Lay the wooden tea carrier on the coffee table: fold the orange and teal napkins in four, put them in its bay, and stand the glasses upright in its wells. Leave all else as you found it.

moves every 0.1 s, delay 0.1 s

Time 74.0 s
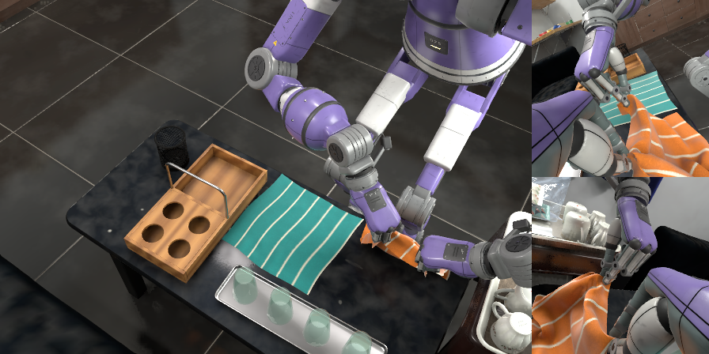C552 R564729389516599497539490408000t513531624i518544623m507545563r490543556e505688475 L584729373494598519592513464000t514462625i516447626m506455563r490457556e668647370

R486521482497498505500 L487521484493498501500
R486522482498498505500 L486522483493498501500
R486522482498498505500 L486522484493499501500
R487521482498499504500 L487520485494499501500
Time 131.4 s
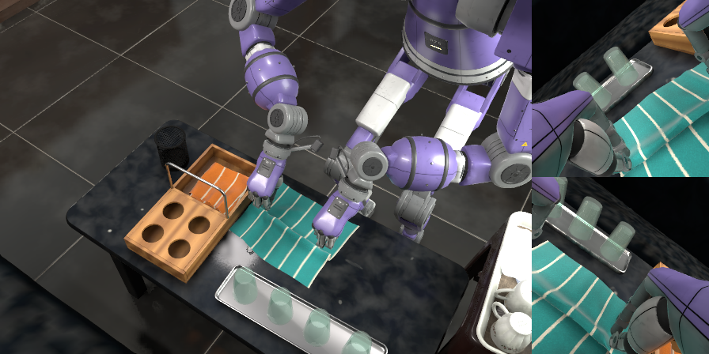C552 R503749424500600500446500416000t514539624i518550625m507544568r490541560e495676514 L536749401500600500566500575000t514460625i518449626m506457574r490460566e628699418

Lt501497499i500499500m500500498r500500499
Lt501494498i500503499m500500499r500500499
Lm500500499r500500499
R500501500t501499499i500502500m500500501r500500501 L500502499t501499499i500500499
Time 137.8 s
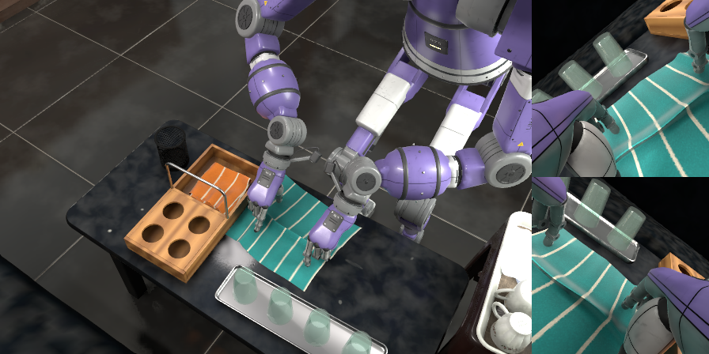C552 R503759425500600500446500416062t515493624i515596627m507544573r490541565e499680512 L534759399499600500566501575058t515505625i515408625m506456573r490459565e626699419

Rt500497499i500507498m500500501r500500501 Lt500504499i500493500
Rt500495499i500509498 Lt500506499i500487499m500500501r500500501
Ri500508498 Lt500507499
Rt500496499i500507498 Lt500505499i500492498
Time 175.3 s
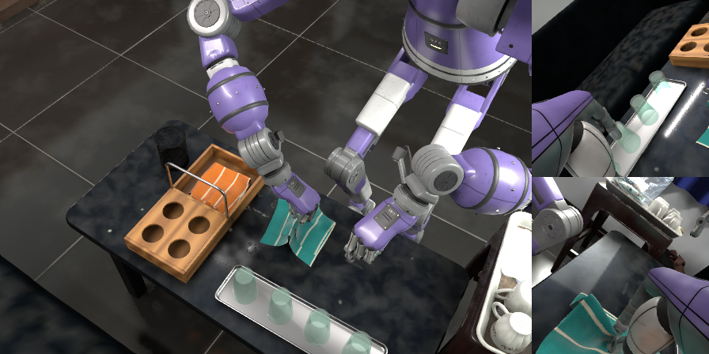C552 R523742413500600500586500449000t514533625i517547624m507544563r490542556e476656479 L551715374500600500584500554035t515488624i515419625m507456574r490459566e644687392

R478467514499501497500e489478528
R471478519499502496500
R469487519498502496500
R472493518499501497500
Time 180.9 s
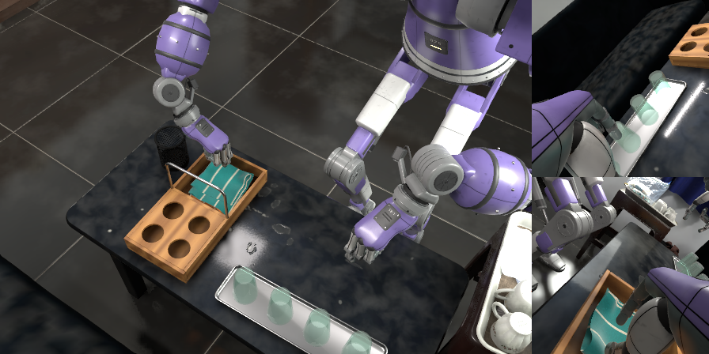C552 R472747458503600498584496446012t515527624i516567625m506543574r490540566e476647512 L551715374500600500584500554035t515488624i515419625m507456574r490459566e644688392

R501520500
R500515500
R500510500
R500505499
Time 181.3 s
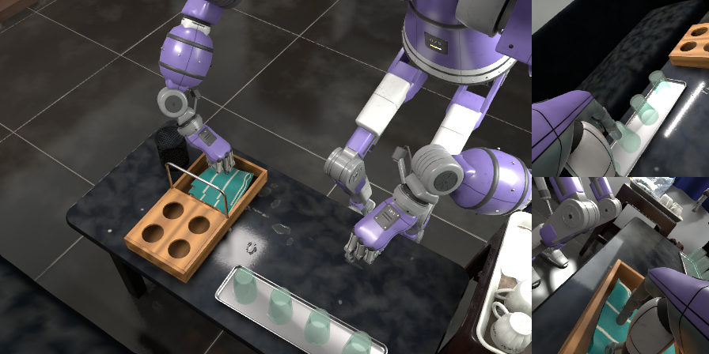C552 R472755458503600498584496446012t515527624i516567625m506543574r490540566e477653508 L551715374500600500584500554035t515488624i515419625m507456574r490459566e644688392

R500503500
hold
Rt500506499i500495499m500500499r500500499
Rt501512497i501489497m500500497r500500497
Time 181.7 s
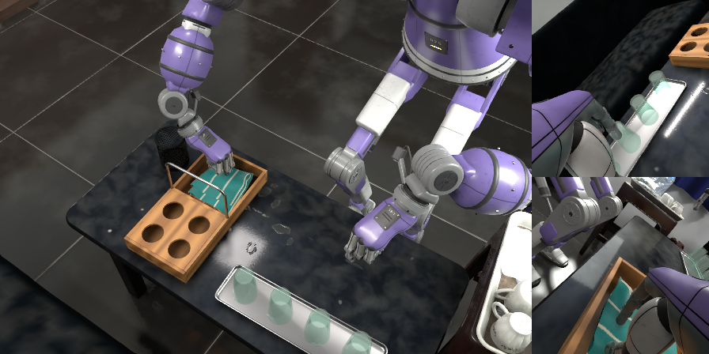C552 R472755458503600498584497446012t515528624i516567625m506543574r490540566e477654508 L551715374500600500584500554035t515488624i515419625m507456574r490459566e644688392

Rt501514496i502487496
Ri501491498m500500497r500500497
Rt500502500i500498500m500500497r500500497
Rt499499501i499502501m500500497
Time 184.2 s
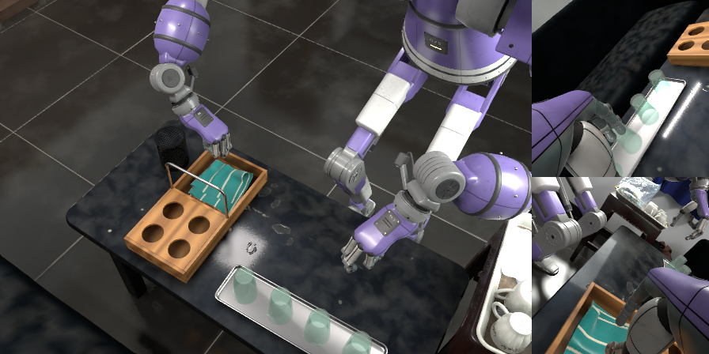C552 R472735455503600498582496443012t515528624i515566625m507543572r490540566e476642517 L551716372500600500586500551060t515491625i524416625m506417625r490460566e645686391

R499475490499504499500 L500506482500509500500t500492500i500504500m500504500r500499498
R501468482497510498500 L500510468500515500500t500501500i500500499m500501500r500499500
R504468475496516496500 L499514458500520500500t500500499i500501500m500499500
R506469469495520496500 L499515455500522500500t500502500i500499500r500500501
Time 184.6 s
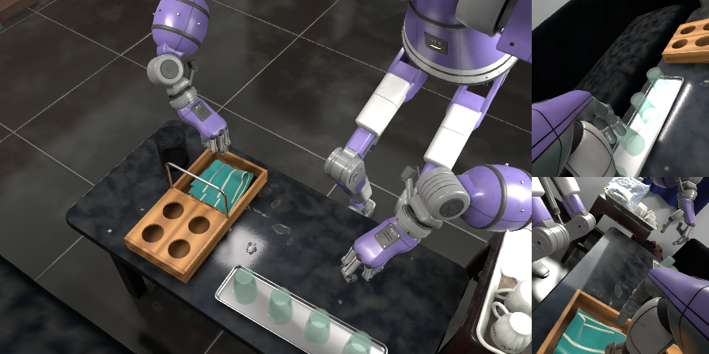C552 R472726451504600496578494437012t515527624i515567625m507543574r490540566e476638519 L551719364500600500592500539053t515487625i524418625m506419626r490460565e646682385

R507469464494521496500 L500514454500522500500
R508469462493521495500 L500512458500519501500
R508469463493521495500 L500510464500516501500
R507473468494519496500 L500508475500512501500
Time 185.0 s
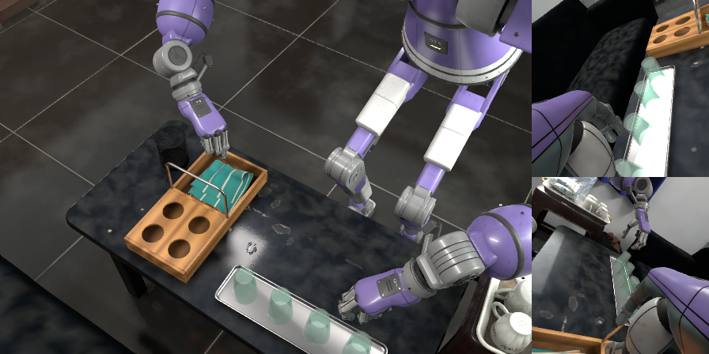C552 R475712436508599486555484418012t515527624i515567625m507543574r490540566e476634522 L551725345501600500600499509057t515489625i524417625m506417625r490459566e642675375

R506477472495516497500 L500506481500509501500
R505483479496512498500 L500504489500505500500
R504487484497509498500
R503492491498505499500
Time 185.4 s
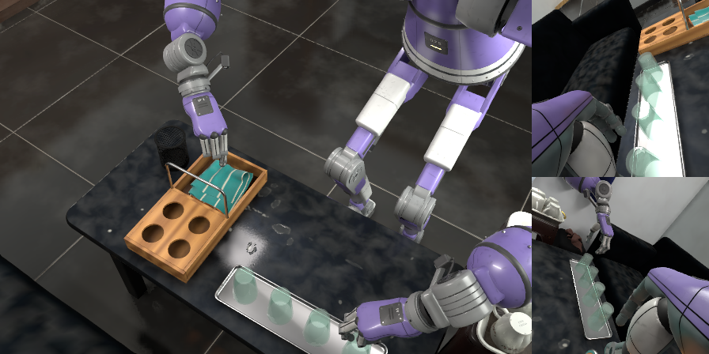C552 R477702423508597477533476409012t515527624i515567625m507543574r490540566e476633522 L550728336500600500600500495057t515489625i524417625m506417625r490459566e637673371

hold
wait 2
Ri500501500
Rt500493502i500508502m499500507
Rt500480502i502520502m498506526
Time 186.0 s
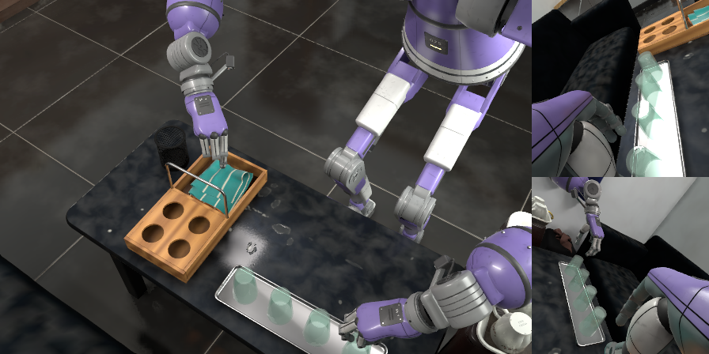C552 R478700421507597475528474408013t515527624i515567625m507543574r490540566e476632522 L550728337500600500600500495057t515489625i524417625m506417625r490459566e637673371

Rt500472501i505530500m497535546
Rt501471498i505528497m497557541
Ri506516497m499549523
Rt500488497i504509498m503531504
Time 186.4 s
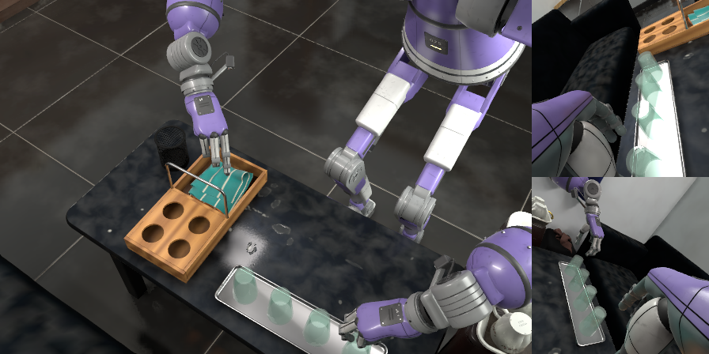C552 R478700421507597475528474408070t515500626i519597626m502574621r490540566e476632522 L550728337500600500600500495057t515489625i524417625m506417625r490459566e637673371

Ri503503500m503513500
Ri501502500
Ri500501500
Rt500499500
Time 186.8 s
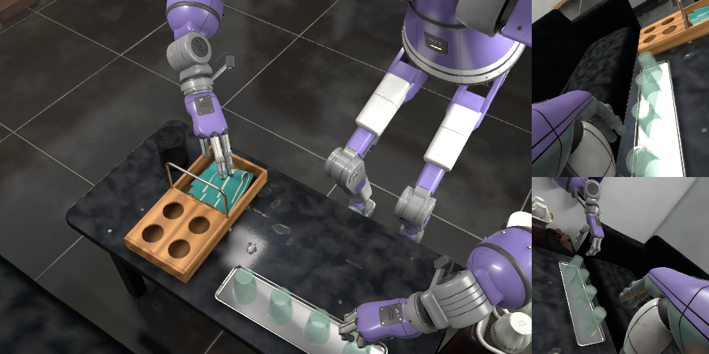C552 R478700421507597475529474408096t515489623i524605625m506605626r490540566e476632522 L551728337500600500600500495057t515489625i524417625m506417625r490459566e637673371

Rt500510502i500496501m501495500 L498505500
Rt500516502i500490501m500490500 L494514501500501500500
Rt500515501i500486501m500489500 L491521501
Rt500508500i500488500m500489500 L493524500
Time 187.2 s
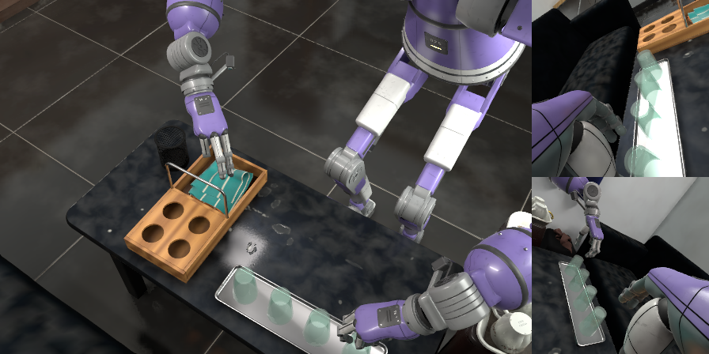C552 R478700421507597475529474408089t515497625i523600626m506601626r490540566e476632522 L549730337500600500600500495057t515489625i524417625m506417625r490459566e635674372

Rt500502500i500496500m500496500 L496522501499500500500
Rt500501500i500497500m500495500 L499518501
Rt500504500i501500500m500499500 L500514500
Rt500509500i500497500m500497500r500500498 L500511500
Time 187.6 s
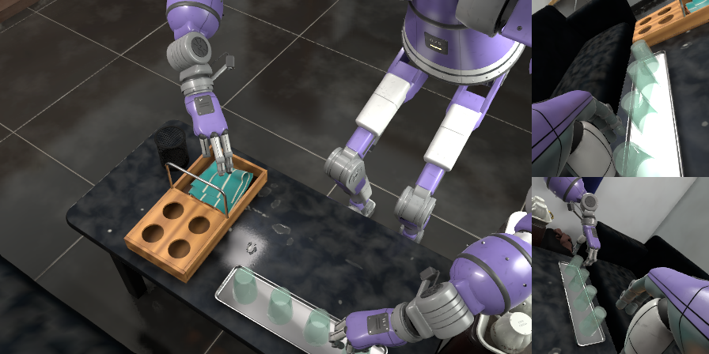C552 R478700421507597475529474408071t515504625i523590626m506592626r490540566e476632522 L547740337500600500600500494057t515489625i524417625m506417625r490459566e631677374

Rt500498500i500501500m500500499r501500500 L500508500
Rt500503500i500497500m500496500
Rt500496500i500500499m500499500r500500501 L500501500
Rt500498499
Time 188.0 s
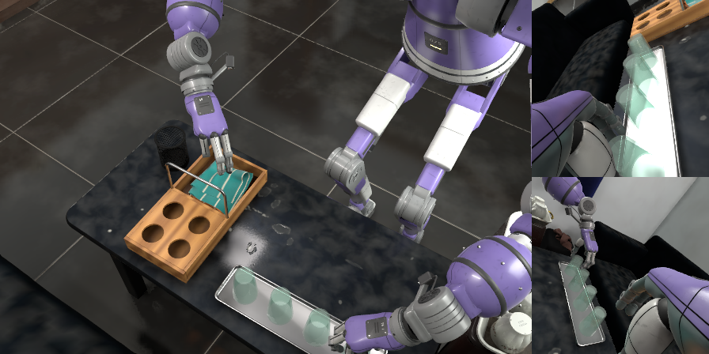C552 R478700421507597475529474408066t515507625i524589626m506589625r490540565e476632522 L547743337500600500600500494057t515489625i524417625m506417625r490459566e629678374

Ri500501500
Lt500495500i500505500m500505500
Rt500499500 Lt500490500i500511500m500511500
Lt500488500i500512500m500512500
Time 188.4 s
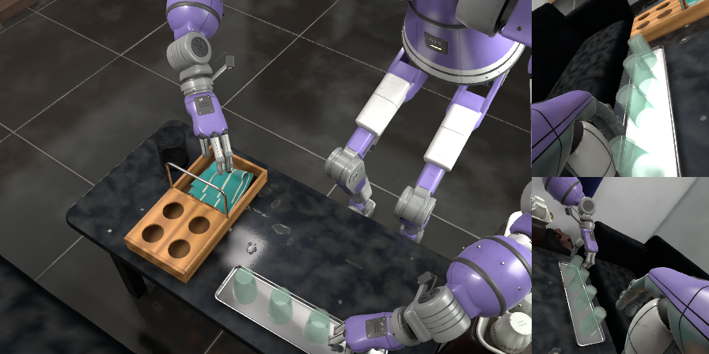C552 R478700421507597475529474408068t515506624i524588625m506588625r490540566e476632522 L547743337500600500600500494055t515488625i524418625m506418625r490459566e629678374

Lt500498500i500501500m500501500
Lt500493499i499502500m500501499r500500499
Lt501486497i499505499m500504498r500500497
Lt501483496i499508498m500508497
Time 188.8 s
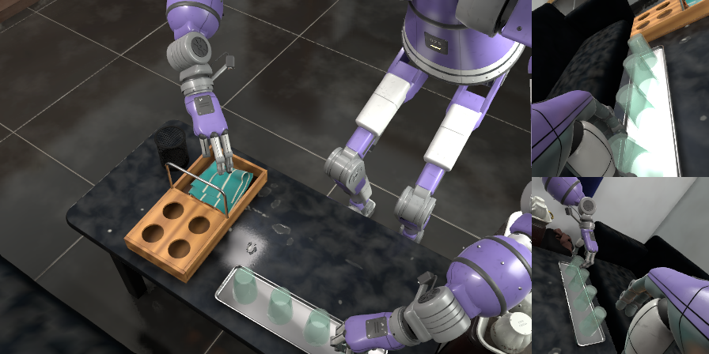C552 R478700421507597475529474408068t515505624i524588625m506588625r490540566e476632522 L547743337500600500600500494041t515481625i524425626m506425625r490459565e629678374

Lt501485497i499509498r500500497
Lt501484497i499511498m500510498r500500497
hold
Lr500500497
hold
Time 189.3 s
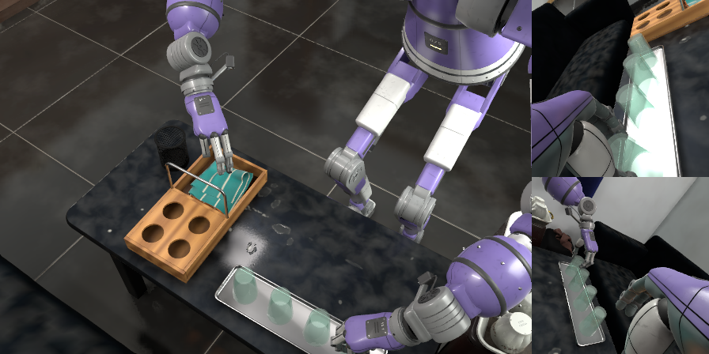C552 R478700421507597475529474408068t515505624i524588625m506588625r490540566e476632522 L547743337500600500600500495038t515480624i524426625m506427625r490459561e629678374

Lt502482496m500508498r500499497
R500500498499500497500 L500493500
R501498494496500490500 L500478500
R502496490493500485500 L498464501500500501500r500499498
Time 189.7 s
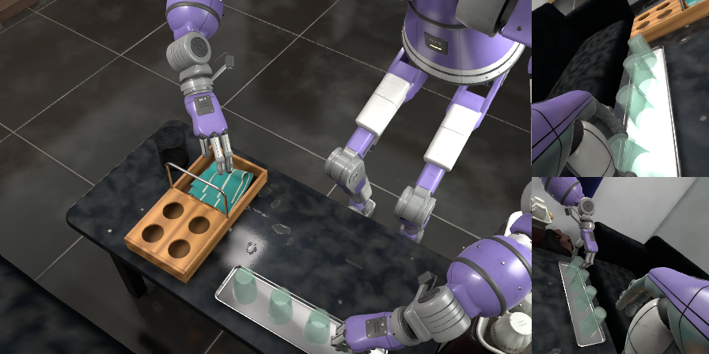C552 R478700421509596475528473408068t515505624i524588625m506588625r490540566e476633522 L547742337500600500600500495038t515480624i524426625m506427625r490459558e630678374

R502495487491500482500 L495457505501500502500
R502495485489500479500 L492456509506500506500
R502495485489501478500 L489460512513499514500
R502494485489501477500e504530488 L486462515519498519500
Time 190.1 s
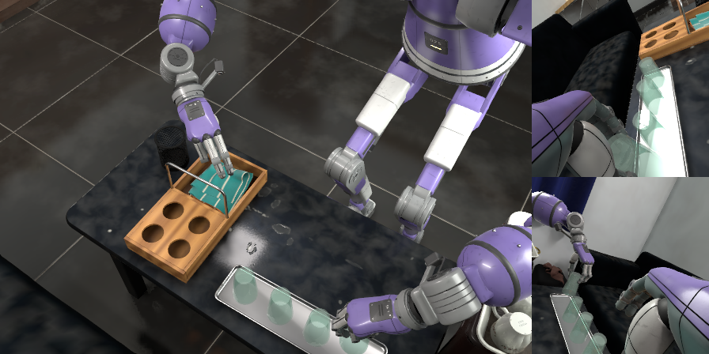C552 R480698415533587463519455413068t515505624i524588625m506588625r490540566e475639518 L545725339496600503600504495038t515480624i524426625m506427625r490458556e634674372

R503494485489500478500e509538488 L484464517520497520500
R504496484488500478500e514545486 L481464520520497521500
R504497485489500478500e517545484 L480467522519498522500
R504497485489500478500e520544481 L480472522520498522500
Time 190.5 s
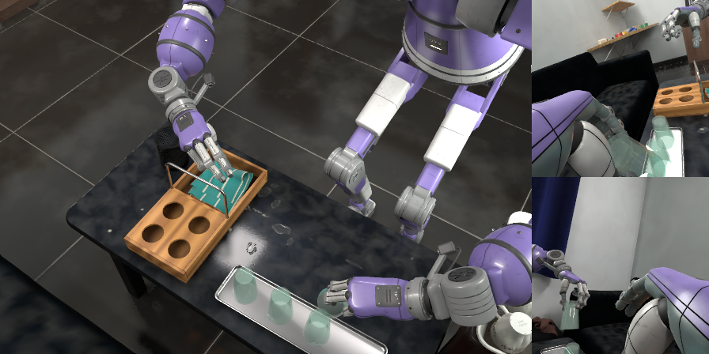C552 R482694408558564449501437422068t515505624i524588625m506588625r490540566e479655512 L537709348467590529594533504038t515480624i524426625m506427625r490458556e635677374

R504496484489501477500e522542478 L480479522521497522500
R504497485490501477500e524538476 L480485521521497522500
R504498487489500478500e525536474 L479488522521498523500
R505499487489500479500e526533473 L478488523521498523500
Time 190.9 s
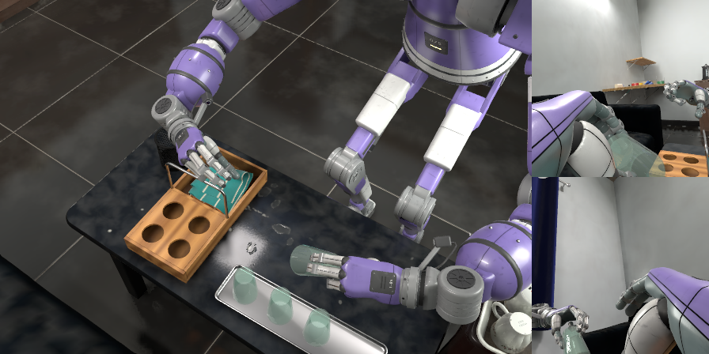C552 R484691401574533441478429433068t515505624i524588625m506588625r490540566e488672503 L528698358441563551579557521038t515480624i524426625m506427625r490458556e631685384

R506500487490500480500e526527474 L478490524520497522500
R509498487493500484500e523520478 L480490522519497520500
R512497485496500492500e518514484 L482492519516498517500
R514497484e514511489 L486494515513498514500
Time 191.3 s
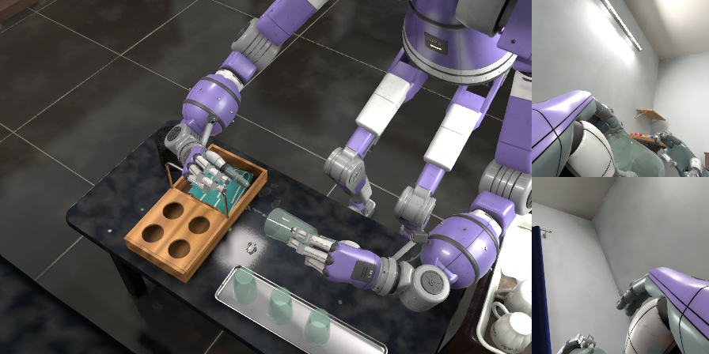C552 R487690395579502439457429443068t515505624i524588625m506588625r490540566e498684492 L518692368424523561557570543038t515480624i524426625m506427625r490458556e620694398

R516498484e514510491 L489495512510499511500
R518499485e515510492 L493497508507499507500
R518500486e516509492 L496498504503500503500
R517500487e515508492
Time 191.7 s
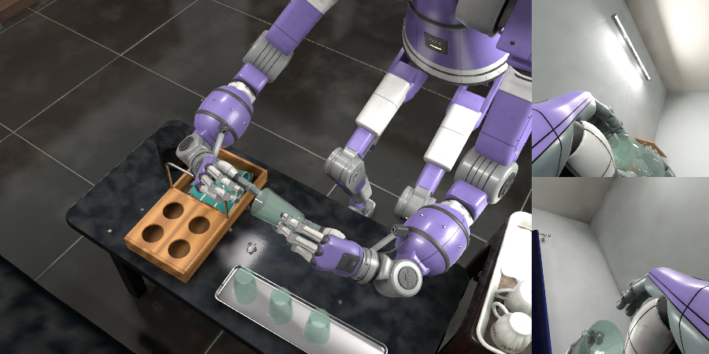C552 R493689389579500439456429444068t515505624i524588625m506588625r490540566e504689488 L513688373421501561544571555038t515480624i524426625m506427625r490458556e612696406

R513500490e512506493
R511500492e510505494
R508499494e508504495
R506500495e506503496
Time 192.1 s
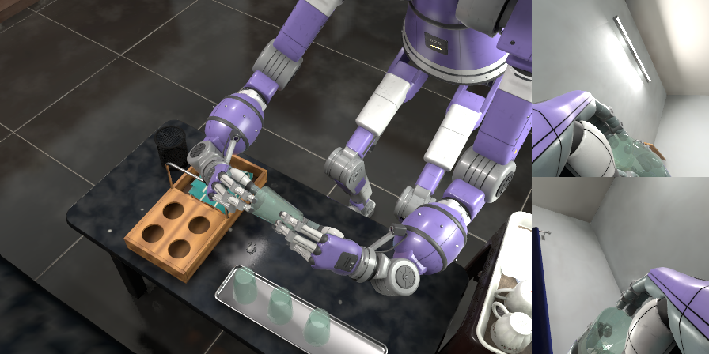C552 R499689384579500438456429444068t515505624i524588625m506588625r490540566e510691484 L513688374421500562544571556038t515480624i524426625m506427625r490458556e611696406

Re503502498
hold
R500499500
hold
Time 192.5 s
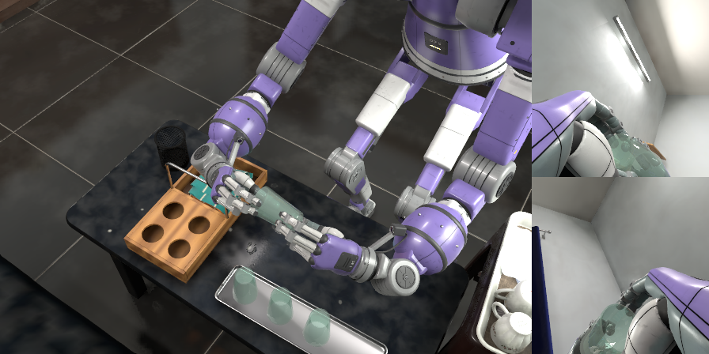C552 R501689383579500438456429444068t515505624i524588625m506588625r490540566e512692483 L513688374421500562544571556038t515480624i524426625m506427625r490458556e611696406

R500500500t500506500i500495500m500495500
Rt500511500i500489500m500489500
Rt500512500i500488500m500488500
Rt500502500i500499500m500499500
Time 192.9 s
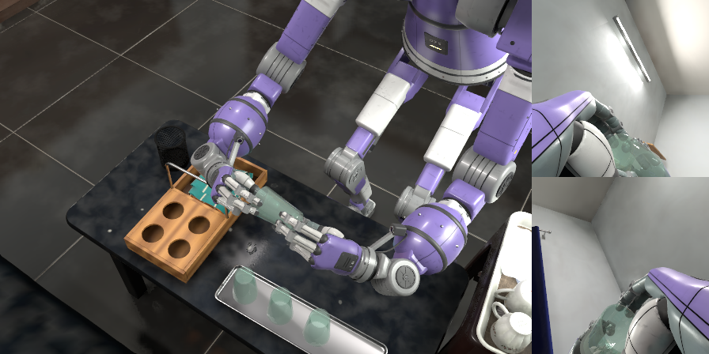C552 R501689383579500438456429444058t515510624i524583625m506583625r490540566e511692483 L513688374421500562544571556038t515480624i524426625m506427625r490458556e611696406

Rt501507499i500498499m500499499r500500499
Rt501514498i499494499m500496498r500500497
Rt501517497i499492499m500493498
Rt501515498r500500497
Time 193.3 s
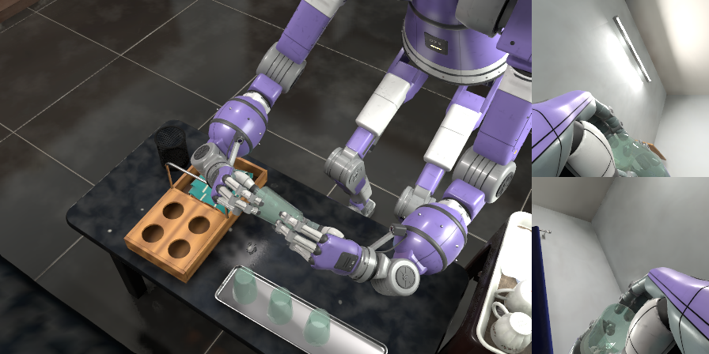C552 R501689383579500438456429444049t515516624i524580625m506579624r490540564e512692483 L513688374421500562544571556038t515480624i524426625m506427625r490458556e611696406

Rt501517498i499489499m500492499r500500497
hold
Rr500500497
hold
Ri499491499r500501497
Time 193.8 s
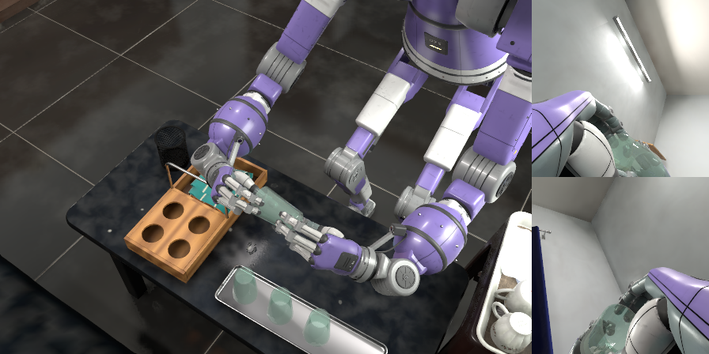C552 R501689383579500438456429444048t515515624i524579625m506577625r490540560e512692483 L513688374421500562544571556038t515480624i524426625m506427625r490458556e611696406

Lt502490498i499505499m500505498
Lt500499500i500501500m500501500
Rr500501499 Lt500501500i500499500m500499500
Lt500501500i500498500m500498500
Lt500501500i500498500m500498500
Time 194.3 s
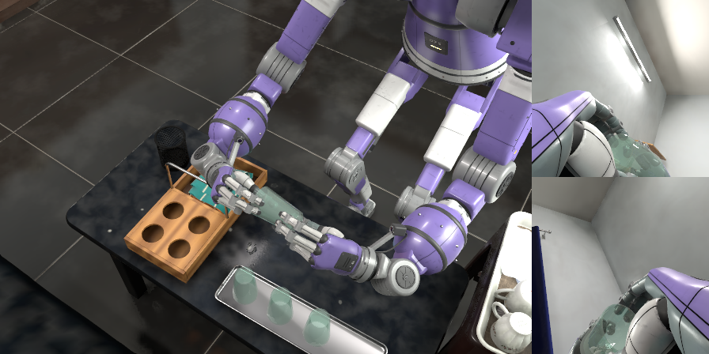C552 R501689383579500438456429444048t515515624i524579625m506577625r490542557e511692483 L513688374421500562544571556042t515482625i524425625m506426625r490458556e611696406

Rr500501499 Lt500502500i500497500m500497500
Lt500508500i500492500m500492500r500501503
Lt500507500i500494500r500502506
Lr500503506
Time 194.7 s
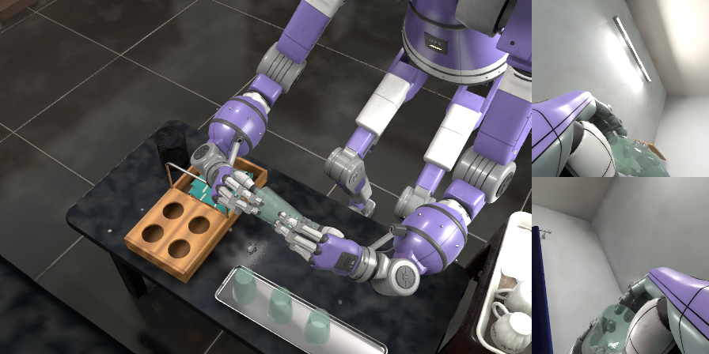C552 R501689383579500438456429444048t515515624i524579625m506577625r490543556e511692483 L513688374421500562544571556052t515487625i524419625m506420625r490458557e611696406

Lr500501506
Lt501500500r500500504
Lr500499503
R495500504 L506501496r500500502
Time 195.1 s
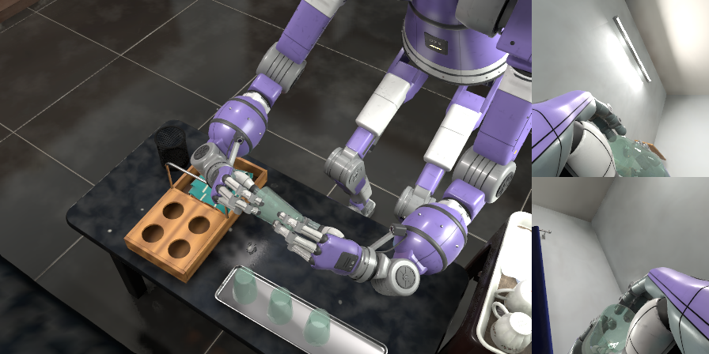C552 R501689383579500438456429444048t514515624i524579625m506577625r490543556e511692483 L513688374421500562544571556057t515490625i524418625m506417625r490460564e611696406

R483500513e500500502 L517503486
R474500519501499503500e497498501 L522505480496500497500
R475501519504497509500e486492503 L517505483489501489500
R475500516507495516500 L511505486484502482500
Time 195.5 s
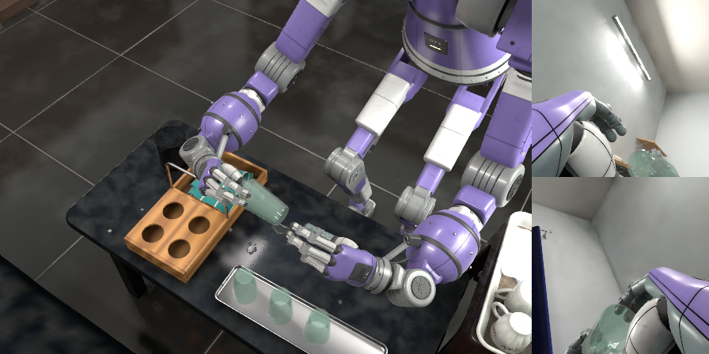C552 R493689388579503439459429443048t514516624i524579625m506577625r490543556e511692484 L520690368422506562546571552057t515489625i524418625m506417625r490460566e615696403

R477500514509493523500 L508506488481503478500
R478500514510492526500 L507509489479503477500
R476500515510492527500 L507511488479502477500
R474501516510492527500 L506514487479502478500
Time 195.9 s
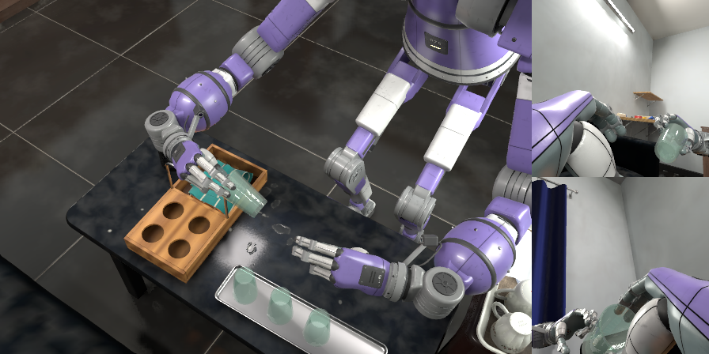C552 R484691395578538450491429430048t514515624i524579625m506577625r490543556e498684487 L523695362433548557571564530057t515489625i524418625m506417625r490460566e625690391

R475502516510492526500 L505517488479503478500
R476501515511492527500 L505520489479503477500
R476502515511492527500 L505525489479502477500
R476506516510492527500 L505531489479502478500e499483481
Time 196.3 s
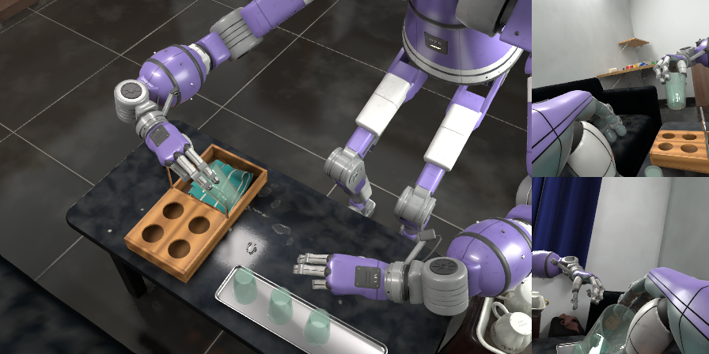C552 R472693403560573468525444421048t514516624i524579625m506577625r490543556e486672488 L526705357456581538590543509057t515489625i524418625m506417625r490460566e630682379

R475512516509492525500 L505537489480503478500e494487485
R475520516509493522500 L505537489481502479500
R476528517508494519500 L504532491484502482500
R476533517507495518500 L503525492487502486500
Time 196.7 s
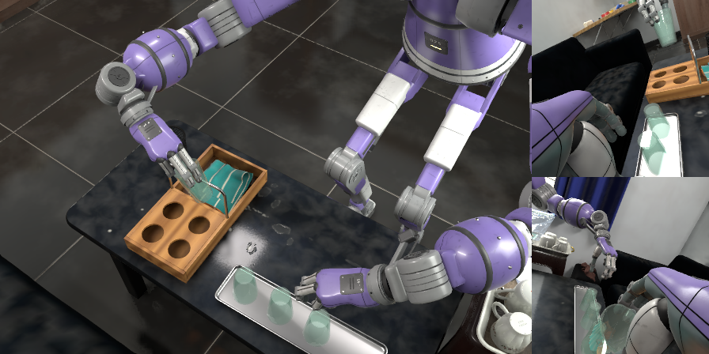C552 R461701411533593485550469419048t515516624i524579625m506577625r490543556e480664488 L530721351486598513599514498057t515489625i524418625m506417625r490460566e628677373

R477534515506495517500 L502518495490501490500
R479532514506495516500 L502512497493501493500
R482527512505496513500
R486520510504497510500 L500501500
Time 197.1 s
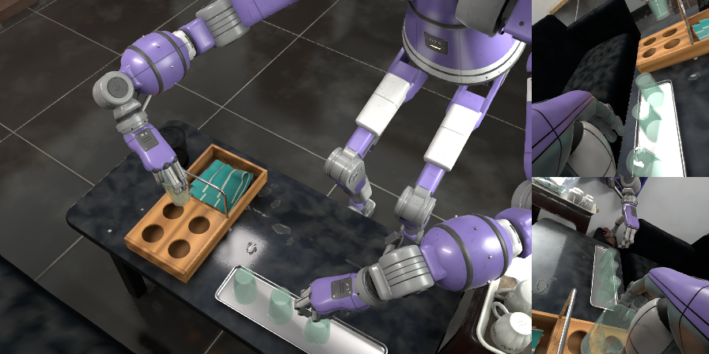C552 R450715418511599496561490421048t515516624i524579625m506577625r490543556e479663487 L531728348500600500600500495057t515489625i524418625m506417625r490460566e624676372

R489517508503498509500e498498502
R493510505502499506500 L500500500
R497504502
Rt503518497
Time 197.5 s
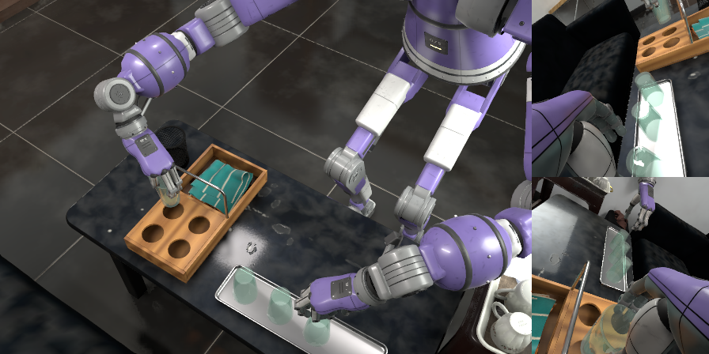C552 R446722421500600500563500423048t515516624i524579625m506577625r490543556e479662488 L531728348500600500600500495057t515489625i524418625m506417625r490460566e623676372

hold
hold
R500504500t501518497 L498506501
R501514502500499500500 L495519502500499500500
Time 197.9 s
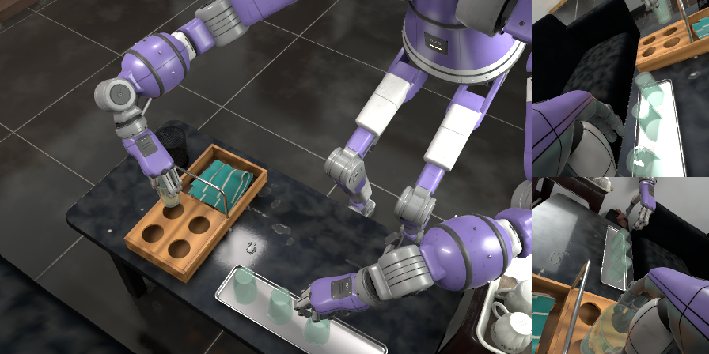C552 R446722421500600500563500423048t516516624i524579625m506577625r490543556e479662487 L531728348500600500600500495057t515489625i524418625m506417625r490460566e623676372

R502522502 L493529502
R501524501 L496528501
R500523500 L499523501
R500524500 L500518501
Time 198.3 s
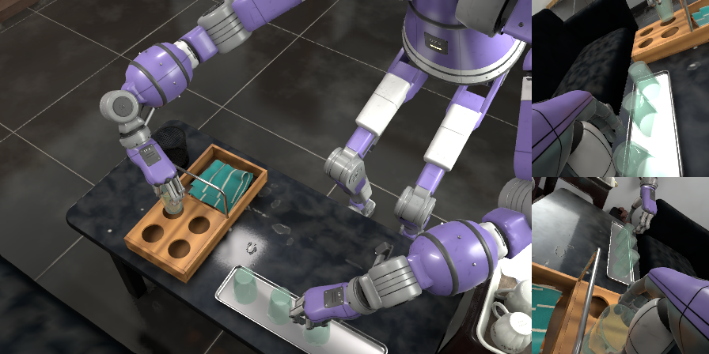C552 R446731422501600500564500423048t515516624i524579625m506577625r490543556e480665485 L529739349500600500600500495057t515489625i524418625m506417625r490460566e620679375

R500522500 L499511501
R500518500 L500505500
R500513500
R500510500
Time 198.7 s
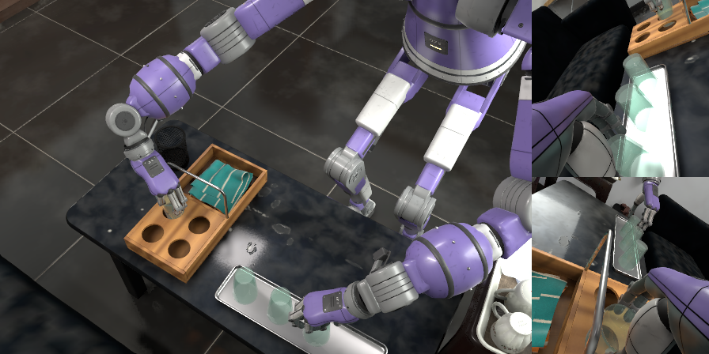C552 R446740422501600500564500423048t515516624i524579625m506577625r490543556e482667479 L529743349500600500600500495057t515489625i524418625m506417625r490460566e618680376

R500507500
hold
hold
Rt501514498i499493499m500494499 Lt500498500i500502500m500502500
R500502501500500500500t500505500i500497500m500498500 Lt500492500i500508500m500508500
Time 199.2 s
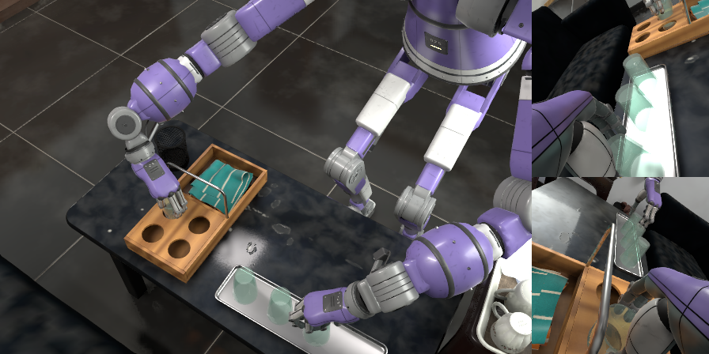C552 R446742422500600500564500423047t515516624i524579625m506578625r490543556e482667476 L529743349500600500600500495057t515489625i524418625m506417625r490460566e618680376

Rt500499500i500501500m500501500 Lt500488500i500512500m500512500
Rt500499500i500501500m500501500 Lt500489500i500511500m500511500
Rt500498500i500502500m500502500 Lt500497500i500501500m500501500
Rt500498500i500502500m500502500 Lt500491498i499502499m500502498r500499498
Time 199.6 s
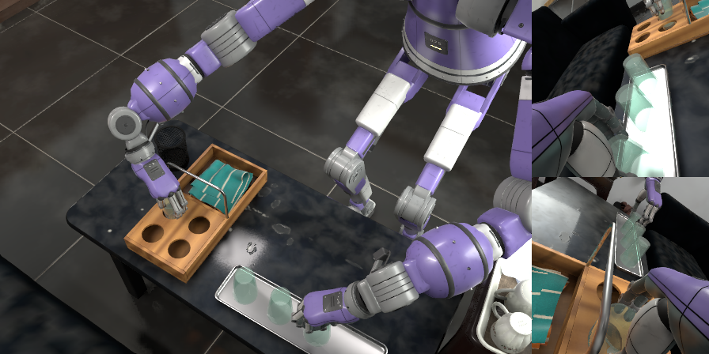C552 R446742422500600500564500423051t515514624i524581625m506579625r490543556e482667476 L529743349500600500600500495040t515482625i524427626m506427626r490460566e618680376

Rt500494500i500505500m500505500r500500501 Lt501484496i499505498m500505497r500500497
Rm500505500r500499505 Li499507499m500507498r500500497
Ri500502500r500497506 Lt501484497i499510499m499510498r500500497
Rr500498507 Lr500500497
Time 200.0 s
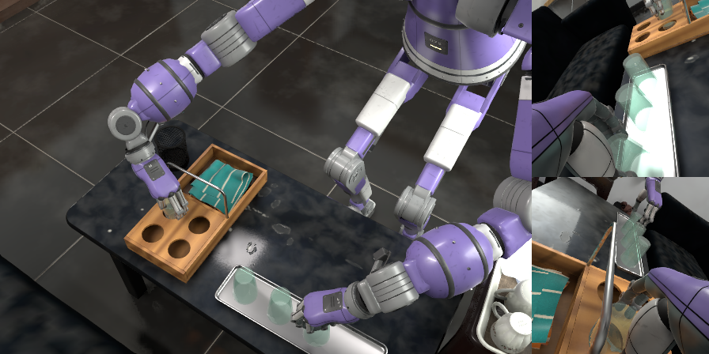C552 R446742422500600500564500423061t515509624i524586625m506584625r490542559e482667476 L529743349500600500600500495039t515479624i524426625m506426625r490460563e618680376

Rr500499505 Li499510498r500500497
Rr500500504 Lt501483496m500508498r500500497
hold
Lr500499497
hold
